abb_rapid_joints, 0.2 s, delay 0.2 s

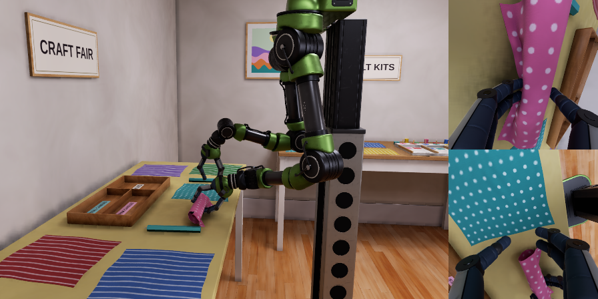R joints -17 -17 124 -21 -72 -148, 400 -160 901, 0 1 -100, -97 26 0, 40, tips 0 -29 146, 12 28 147, -12 28 147. L joints -52 -24 101 -88 -50 -82, 405 56 834, 65 0 -76, 76 -3 65, 39, tips 0 49 145, 12 -7 148, -12 -6 148. Torso joints 689. Base. Camera 232 1443 1326, 7 -98 -18, -100 -7 1
T_ROB_R: MoveAbsJ [-17.1,-17.4,124.2,-20.6,-72.4,-147.6], vmax, fine, tool0;
T_ROB_R: g_MoveTo 40.0;
T_ROB_R: Set_thumb [0.0,-29.2,145.8];
T_ROB_R: Set_index [11.5,27.7,146.6];
T_ROB_R: Set_middle [-11.5,28.0,146.7];
T_ROB_L: MoveAbsJ [-52.2,-24.2,101.0,-88.4,-50.0,-82.1], vmax, fine, tool0;
T_ROB_L: g_MoveTo 38.8;
T_ROB_L: Set_thumb [0.0,49.4,145.3];
T_ROB_L: Set_index [11.5,-6.6,147.6];
T_ROB_L: Set_middle [-11.5,-6.4,147.7];
Set_torso [689.0];
Set_base [0.0,0.0,0.0];

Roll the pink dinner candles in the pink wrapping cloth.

T_ROB_R: g_MoveTo 40.2;
T_ROB_R: Set_index [11.5,27.9,146.6];
T_ROB_R: Set_middle [-11.5,28.1,146.6];
T_ROB_L: MoveAbsJ [-49.0,-24.1,106.1,-67.6,-48.0,-100.6], vmax, fine, tool0;
T_ROB_L: g_MoveTo 24.3;
T_ROB_L: Set_thumb [0.0,34.5,145.1];
T_ROB_L: Set_index [11.5,4.6,142.7];
T_ROB_L: Set_middle [-11.5,4.9,142.9];
